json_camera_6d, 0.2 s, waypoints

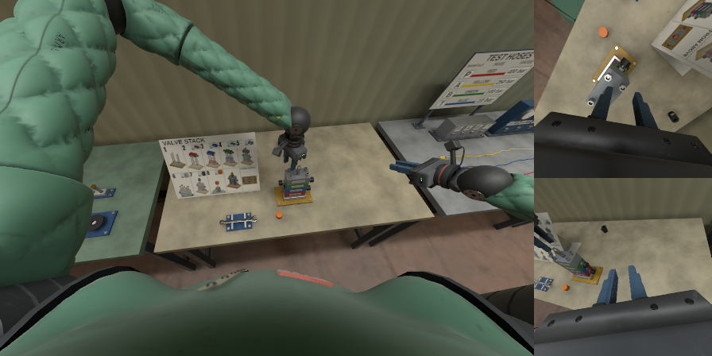R 453 -44 620, -38 -27 88, 89 -38 26, 20. L 92 -59 725, 0 56 83, -53 -70 48, 36. Base. Head 1 55. Camera 808, 0 -57 -82
{"right": {"position": [0.453, -0.044, 0.620], "rotation": [-0.269, -0.882, -0.388, 0.885, -0.385, 0.262], "gripper": 0.020}, "left": {"position": [0.092, -0.059, 0.725], "rotation": [-0.846, 0.442, -0.299, -0.533, -0.698, 0.478], "gripper": 0.036}, "base": [0.000, 0.000, 0.000], "head": [0.016, 0.962]}

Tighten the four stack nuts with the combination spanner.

{"right": {"position": [0.453, -0.043, 0.620], "rotation": [-0.269, -0.881, -0.389, 0.885, -0.385, 0.261], "gripper": 0.020}, "left": {"position": [0.072, -0.062, 0.695], "rotation": [-0.692, 0.596, -0.407, -0.722, -0.571, 0.391], "gripper": 0.036}, "base": [0.000, 0.000, 0.000], "head": [0.015, 0.962]}
